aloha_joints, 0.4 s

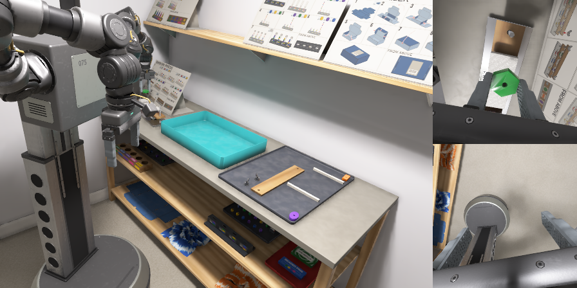R joints 135 37 -120 128 -68 26 169, 422 -259 348, 0 0 -100, 13 -99 0, 110. L joints 61 131 -127 75 -34 31 8, -171 773 149, 0 0 -100, 58 81 0, 39. Torso joints 792. Base. Camera 857 -840 733, -28 85 -44, 93 35 9
[1.072, 2.288, -2.221, 1.301, -0.593, 0.548, 0.140, 0.35, 2.352, 0.652, -2.098, 2.234, -1.185, 0.461, 2.949, 1.00, 0.792, 0.000, 0.000, 0.000]

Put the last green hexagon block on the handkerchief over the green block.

[1.081, 2.288, -2.230, 1.303, -0.590, 0.538, 0.140, 0.28, 2.352, 0.652, -2.098, 2.234, -1.185, 0.461, 2.949, 1.00, 0.792, 0.000, 0.000, 0.000]
